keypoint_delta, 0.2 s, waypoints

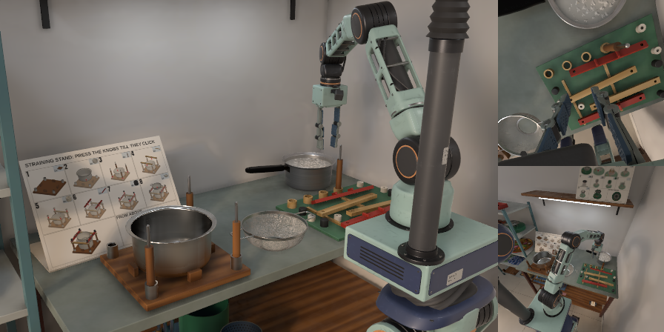R 256 470 1662, 0 100 -1, 90 0 45, 40. Base. Camera 1551, 0 32 95, 100 -1 0

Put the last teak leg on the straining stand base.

R550506579504501502496501498 B500500500
